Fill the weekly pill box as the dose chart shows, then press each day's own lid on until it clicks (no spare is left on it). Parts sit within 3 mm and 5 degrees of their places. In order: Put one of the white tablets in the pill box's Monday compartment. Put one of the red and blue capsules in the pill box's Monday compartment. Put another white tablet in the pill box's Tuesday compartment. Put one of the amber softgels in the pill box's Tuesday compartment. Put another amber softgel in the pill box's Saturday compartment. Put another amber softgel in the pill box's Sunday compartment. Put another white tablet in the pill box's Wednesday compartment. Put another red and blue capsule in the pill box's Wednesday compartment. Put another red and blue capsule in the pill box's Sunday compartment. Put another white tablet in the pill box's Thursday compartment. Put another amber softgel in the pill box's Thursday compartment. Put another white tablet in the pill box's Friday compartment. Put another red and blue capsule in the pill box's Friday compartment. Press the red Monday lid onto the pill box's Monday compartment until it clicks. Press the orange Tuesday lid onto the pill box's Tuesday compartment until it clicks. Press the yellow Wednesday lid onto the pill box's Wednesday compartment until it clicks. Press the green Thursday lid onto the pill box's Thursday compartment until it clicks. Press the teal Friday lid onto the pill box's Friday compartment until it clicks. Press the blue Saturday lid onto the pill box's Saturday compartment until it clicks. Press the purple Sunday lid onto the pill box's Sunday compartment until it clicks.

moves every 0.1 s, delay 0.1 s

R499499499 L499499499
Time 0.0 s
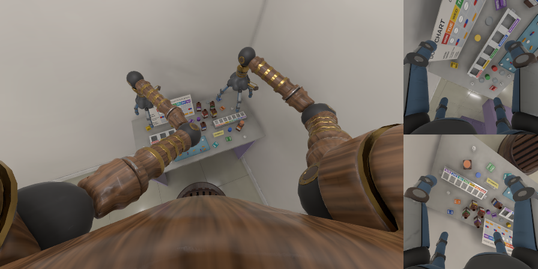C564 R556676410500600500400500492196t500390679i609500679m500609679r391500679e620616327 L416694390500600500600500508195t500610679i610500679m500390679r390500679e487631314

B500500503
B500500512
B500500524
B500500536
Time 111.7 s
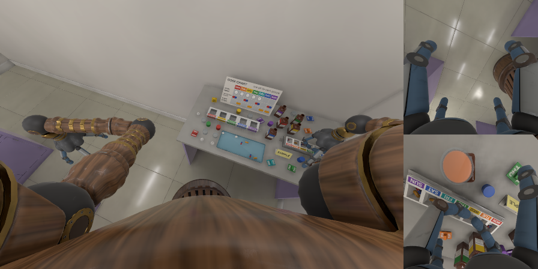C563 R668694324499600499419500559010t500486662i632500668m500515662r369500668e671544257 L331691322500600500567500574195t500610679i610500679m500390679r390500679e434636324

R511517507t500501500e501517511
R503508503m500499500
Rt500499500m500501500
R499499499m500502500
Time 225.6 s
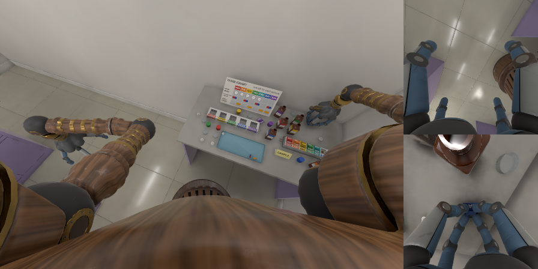C563 R697703378500600500574500567020t500480679i520499679m500519679r480500679e662579295 L332692322500600500567500574195t500610679i610500679m500390679r390500679e434636324

Rt500508496i492501495m501493495r511499494
R499498499t500507497r510499495
R499492499t500505498r509498496
R499484499
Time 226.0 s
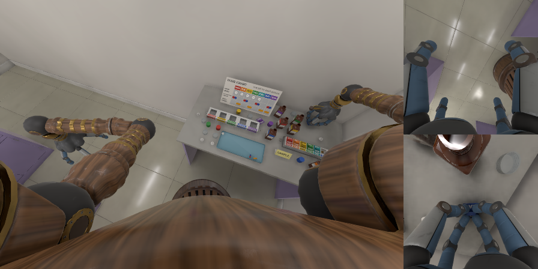C563 R696703378500600499574501567017t500482678i519499677m499519677r481501678e662579295 L331692322500600500567500574195t500610679i610500679m500390679r390500679e434636324

R499478498
R498480498
R499485499
hold
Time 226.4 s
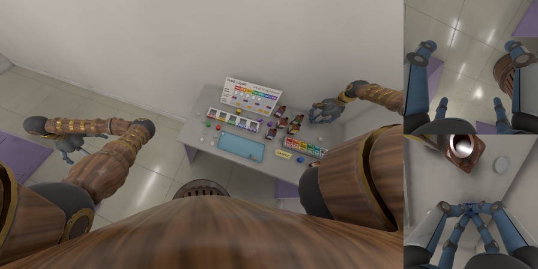C563 R696696378500600500574500567017t500482678i519499677m499519677r482501678e664574293 L331692322500600500567500574195t500610679i610500679m500390679r390500679e434636324

hold
R499499499t500505497i492501496r509496495
hold
R499497497500499500500
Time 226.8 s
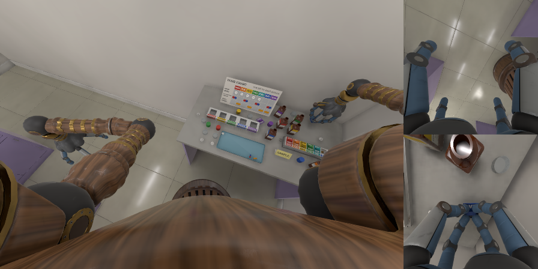C564 R696695378500600499574501567017t500482678i519499677m499519677r482501678e664573292 L331692321500600500567500574195t500610679i610500679m500390679r390500679e434636323

R499496489500494500500e502495495
R499494479500487500500e506489485
R498492465500478500500e511486471
R498491453501471500500e514484457
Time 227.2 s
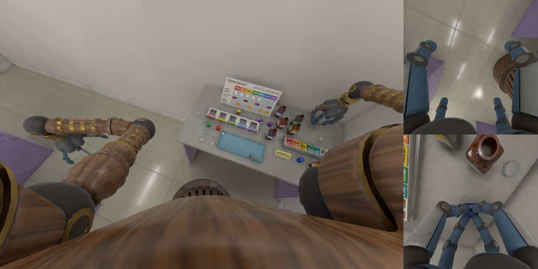C564 R696694371500600499564500577018t500482678i519499677m499518677r482501678e665570288 L331693321500600500567500574195t500610679i610500679m500390679r390500679e434636323

R498490446500467501500e513485453
R497491444500466501500i492502496m502494497r509496495e510486453 Le501499501
R497494445500465501500e508487453
R498496445500465500500e505491455
